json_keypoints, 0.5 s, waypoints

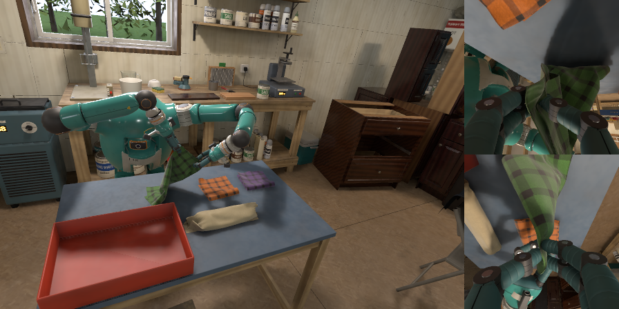R 466 108 210, 2 49 -87, -100 -3 -4, 0, tips 0 -7 143, 12 8 145, -12 8 145. L 467 184 131, -41 -64 -65, 85 -53 -1, 0, tips 0 5 142, 12 -8 145, -12 -8 145. Base. Camera 1376 -113 689, -79 40 -46, 40 91 11
{"right": {"points": [464.4, 48.8, 314.9, 476.4, 108.1, 210.8, 456.4, 107.5, 210.1], "thumb": [0.0, -7.1, 142.7], "index": [11.5, 8.0, 145.0], "middle": [-11.5, 7.9, 144.7]}, "left": {"points": [516.1, 260.9, 209.5, 475.8, 179.0, 131.1, 458.8, 189.6, 131.2], "thumb": [0.0, 4.8, 142.3], "index": [11.5, -7.9, 144.8], "middle": [-11.5, -8.0, 145.2]}, "base": [0.0, 0.0, 0.000]}

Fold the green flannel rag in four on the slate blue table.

{"right": {"points": [449.0, 16.9, 334.8, 463.8, 86.3, 237.6, 443.9, 85.5, 236.0], "thumb": [0.0, 8.7, 133.7], "index": [11.5, -6.4, 138.1], "middle": [-11.5, -5.3, 138.7]}, "left": {"points": [483.4, 243.1, 265.1, 462.6, 170.5, 171.3, 444.3, 178.7, 171.2], "thumb": [0.0, -10.3, 133.9], "index": [11.5, 5.0, 138.7], "middle": [-11.5, 5.8, 138.6]}, "base": [0.1, 0.0, 0.000]}
